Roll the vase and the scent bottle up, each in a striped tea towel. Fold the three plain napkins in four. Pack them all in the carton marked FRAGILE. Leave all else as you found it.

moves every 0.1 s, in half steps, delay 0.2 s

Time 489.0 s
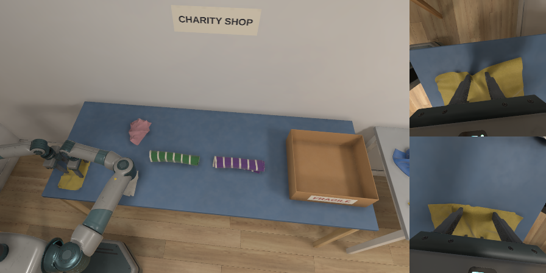C557 R311858420488599500494500400089e399792389 L287857421512599499507500600043e199783395

R502502499
L500502500
hold
hold
L500502497
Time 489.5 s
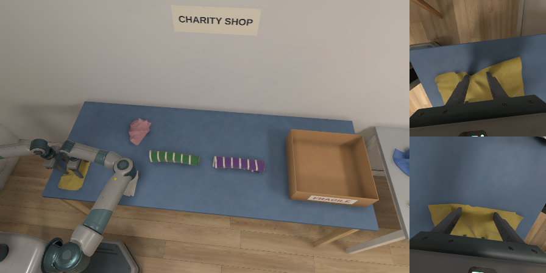C557 R311858420488599500494500400095e399792389 L287857421512599499507500600052e199783395

L500502497501500502497
L500502497501500502490
hold
L500502500502500499509
hold
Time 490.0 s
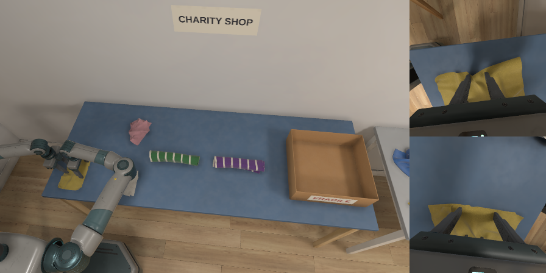C557 R311858420488599500494500400095e399792389 L287857421511599499507500600042e199783395

hold
hold
hold
L502494499
L503488498500498500504
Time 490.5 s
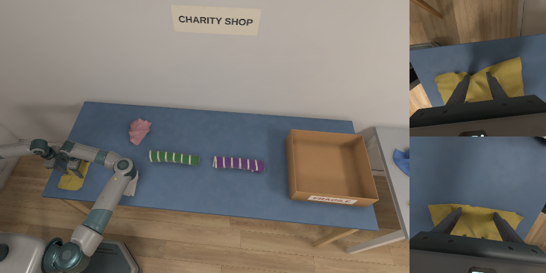C557 R311858420488599500494500400095e399792389 L287857421512599499507500600051e199783395

L503478498
L504472495500500500510
L501474492
L501480484500500500512
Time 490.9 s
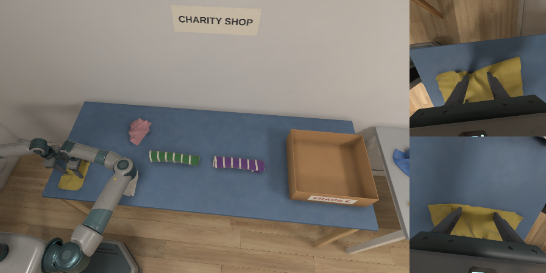C557 R311858420488599500494500400095e399792389 L287854421512599499506500600063e199781395

L498488474
L498494464500500500509
L497498462
L498502467
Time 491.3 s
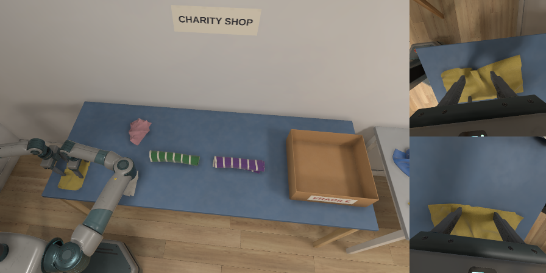C557 R311858420488599500494500400095e399792389 L287852418512599499506500600085e198780394

L499510478
L499520486
L500524493
L499522496
